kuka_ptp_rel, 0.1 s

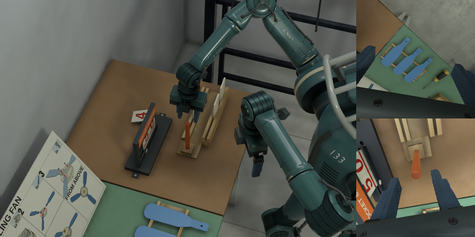R joints -38 138 22 104 -57 61 150, 449 -317 1017, 0 -1 -100, -86 50 -1, 44. L joints 135 16 -94 91 -47 98 -104, 353 14 1251, 0 0 -100, 0 100 0, 110. Torso joints 416. Base. Camera 698 840 2571, -11 -59 -80, -98 20 -1

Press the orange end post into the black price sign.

R: PTP_REL {A1 -0.10, A2 0.12, A3 0.08, A4 -0.10, A5 0.06, A6 0.03, A7 0.02}
L: PTP_REL {A1 -0.05, A2 0.09, A3 -0.03, A4 -0.01, A5 -0.03, A6 0.01, A7 -0.10}
